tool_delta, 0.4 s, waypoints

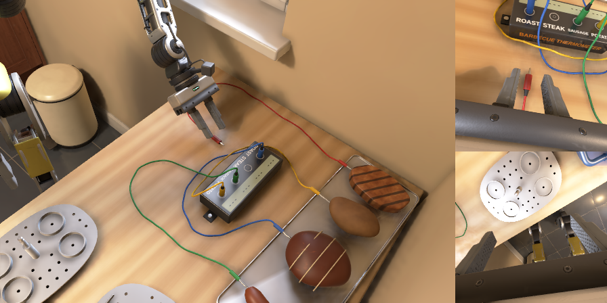R -364 508 283, 0 100 0, -87 0 -50, 110. L 8 678 581, 54 67 -51, -69 0 -72, 32. Base. Camera 718, 5 80 60, 100 -6 0

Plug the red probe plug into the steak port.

R500500500 L482500517500500499500 B500500500
